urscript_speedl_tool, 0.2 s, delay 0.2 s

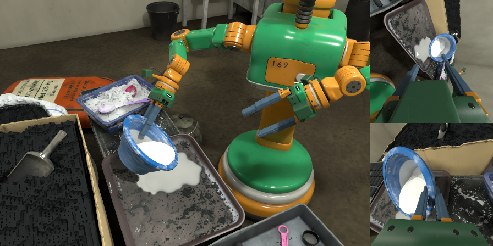R -129 591 687, -48 63 -61, -52 36 77, 15. L 175 479 588, -82 57 6, -57 -82 5, 70. Camera 1118, 0 63 77, 100 0 0

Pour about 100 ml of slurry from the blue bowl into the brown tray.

speedl(in_tool([0.000, 0.000, -0.002, 0.00, 0.09, -0.04]), a=5) # right
rq_move(255) # right
speedl(in_tool([0.000, 0.000, 0.000, 0.00, 0.00, 0.00]), a=5) # left
rq_move(32) # left
